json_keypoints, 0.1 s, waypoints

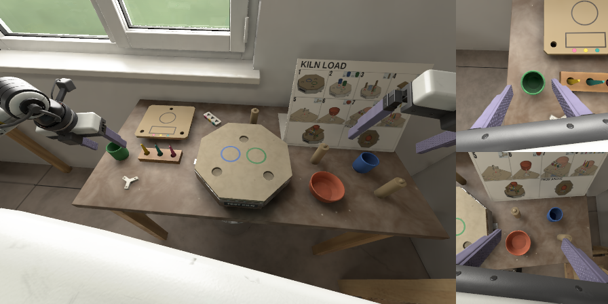R 465 -277 237, 30 -3 -95, -9 -100 0, 128. L 407 484 86, 33 11 -94, 31 -95 0, 83. Base. Camera 142 16 523, 59 13 -80, 22 -98 0
{"right": {"points": [428.3, -273.6, 351.8, 471.0, -202.9, 237.5, 458.3, -350.4, 237.4]}, "left": {"points": [368.2, 471.1, 198.7, 423.2, 435.1, 86.0, 391.4, 532.7, 86.0]}, "base": [0.0, 0.0, 0.000]}

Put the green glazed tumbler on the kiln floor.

{"right": {"points": [428.6, -273.5, 351.8, 471.1, -202.9, 237.4, 458.4, -350.3, 237.5]}, "left": {"points": [385.0, 473.4, 157.2, 440.0, 437.4, 44.5, 408.1, 535.0, 44.5]}}
